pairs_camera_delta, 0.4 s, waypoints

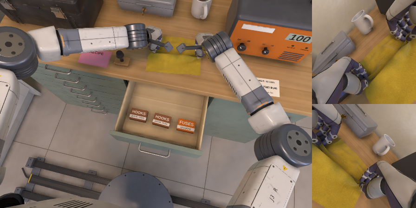R 171 -197 823, 4 35 94, -1 -94 35, 1, tips 16 43 121, 21 57 124, 4 60 124, -13 57 122, -28 59 109. L -4 -225 840, 3 34 94, -37 88 -31, 0, tips 16 -43 121, 21 -57 124, 4 -59 124, -12 -57 122, -28 -58 109. Base. Camera 890, -4 -34 -94

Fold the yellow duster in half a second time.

R: position x=+3 y=-14 z=-60 rotation rx=+0.9 ry=+0.5 rz=+1.5 grip=-1 thumb thumb_x=+0 thumb_y=+3 thumb_z=-1 index index_x=+0 index_y=-4 index_z=-1 middle middle_x=+0 middle_y=+0 middle_z=+0 ring ring_x=+0 ring_y=-1 ring_z=+0 little little_x=+0 little_y=-1 little_z=+0 | L: position x=+1 y=-19 z=-58 rotation rx=+0.7 ry=+0.9 rz=+1.1 thumb thumb_x=+0 thumb_y=-3 thumb_z=-1 index index_x=+0 index_y=+4 index_z=-1 middle middle_x=+0 middle_y=+1 middle_z=+0 ring ring_x=+0 ring_y=+1 ring_z=+0 little little_x=+0 little_y=+0 little_z=+0
